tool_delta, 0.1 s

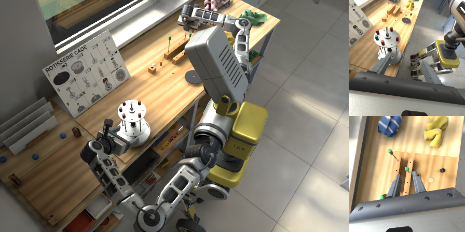R 161 1053 1378, 17 86 47, 94 0 -34, 30. L -122 964 591, 43 57 69, 85 0 -53, 80. Base. Camera 1276, 5 81 58, 100 -7 0

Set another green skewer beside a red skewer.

R499500516 L500500500 B500500500
